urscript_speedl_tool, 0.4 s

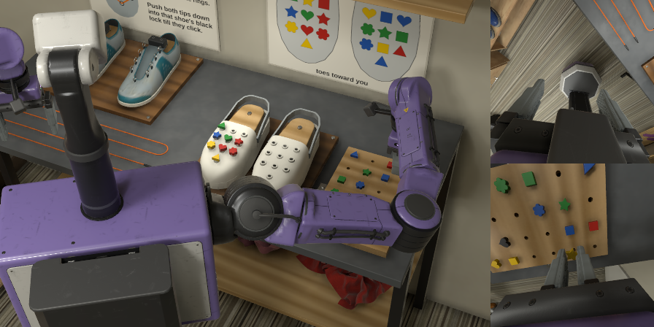R 307 1206 1208, 0 100 0, 44 0 90, 19. L -498 1016 1159, 0 100 0, 99 0 15, 94. Base. Camera 1263, -3 70 71, 100 4 0

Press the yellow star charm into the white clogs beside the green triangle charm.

speedl(in_tool([0.218, -0.033, -0.086, 0.00, 0.00, 0.00]), a=5) # right
rq_move(255) # right
speedl(in_tool([0.000, 0.000, 0.000, 0.00, 0.00, 0.00]), a=5) # left
rq_move(0) # left
set_base([0.000, 0.000, 0.000])
